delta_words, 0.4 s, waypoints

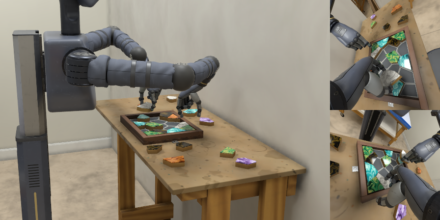R 110 535 1807, 15 99 -2, -93 15 33, 38, tips 15 10 124, 15 83 126, 6 43 74, -10 40 66, -21 39 60. L -69 534 1927, -13 98 15, -73 -19 66, 31, tips 15 -15 124, 15 -76 125, 6 -44 65, -10 -41 57, -22 -41 52. Base. Camera 623, 0 28 96, 100 -1 0

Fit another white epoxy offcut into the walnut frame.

R right 51 down 1 near 89 cw 3 tipleft 3t500501500i500500500m500500500r500500500l500501499 L right 4 down 10 near 87 tipaway 2 ccw 35 tipleft 2 close 15t501492499i501508499m500500500r500500500l500500500 B500500500
